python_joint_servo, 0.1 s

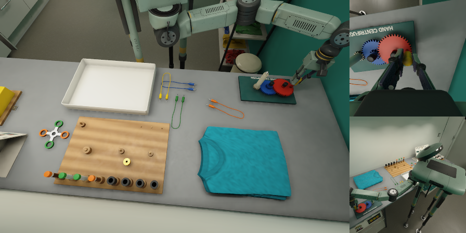R joints -85 99 87 57 84 96 59, 597 548 101, 1 2 -100, 53 85 2, 20. Torso joints 619. Base. Camera 875 -183 720, -42 14 -90, 33 95 0
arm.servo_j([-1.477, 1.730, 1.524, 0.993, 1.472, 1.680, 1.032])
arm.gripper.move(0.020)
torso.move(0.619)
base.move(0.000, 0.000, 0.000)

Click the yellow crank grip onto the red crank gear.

arm.servo_j([-1.476, 1.707, 1.540, 0.994, 1.479, 1.667, 1.033])
arm.gripper.move(0.000)
